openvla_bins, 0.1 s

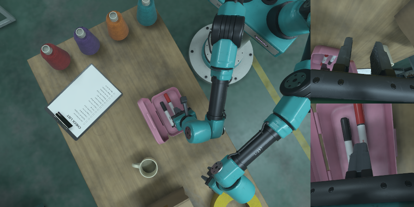R 100 39 1063, -32 -38 87, 89 -44 14, 0. L 223 296 964, -31 7 95, -64 73 -26, 35. Camera 1128, 1 -12 -99

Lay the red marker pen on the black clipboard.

129 128 131 128 128 128 79 128 128 128 128 128 128 94
